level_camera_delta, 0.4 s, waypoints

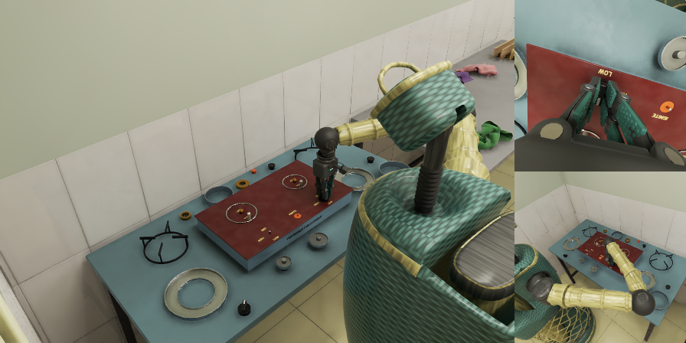R 201 968 1286, 0 100 1, -76 0 -65, 12. Base. Camera 1080, -3 56 83, 100 6 0

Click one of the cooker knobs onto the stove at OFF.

R500512500500500500488 B500500500
